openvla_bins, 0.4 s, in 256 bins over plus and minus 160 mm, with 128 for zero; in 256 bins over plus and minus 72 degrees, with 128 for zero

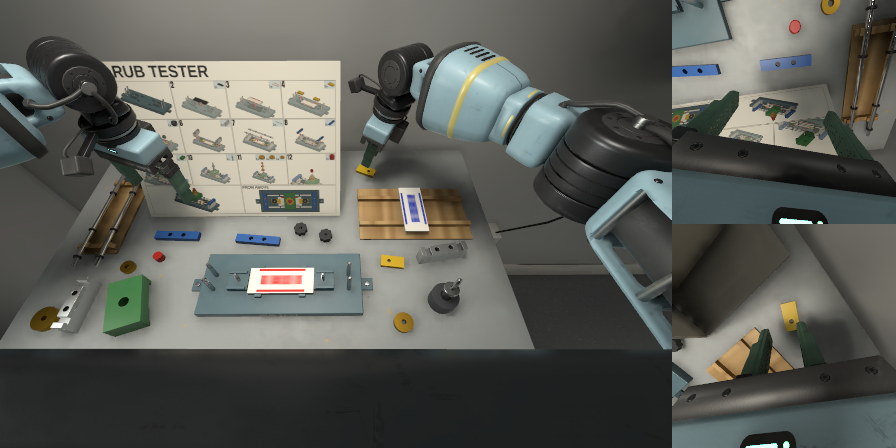R 80 -157 646, -18 48 86, 46 -73 50, 33. L -327 -69 523, 0 56 83, -93 -30 20, 110. Base. Head 0 56. Camera 514, 0 -56 -83

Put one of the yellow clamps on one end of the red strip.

128 125 137 128 128 129 77 128 128 128 128 128 128 255 128 128 128 128 128
